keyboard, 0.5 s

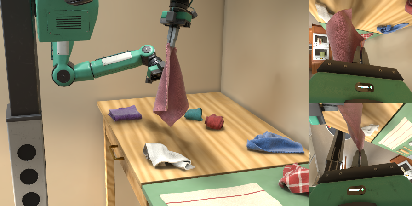R 62 299 1707, -20 92 -33, 81 -4 -59, 5. L 76 492 1804, 50 48 -72, 85 -11 52, 3. Base. Camera 846, 0 30 95, 100 0 0

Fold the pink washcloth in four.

R> d1 f13 s4 i4 q11 l5 L> a16 r9 w36 i12 q1 j2
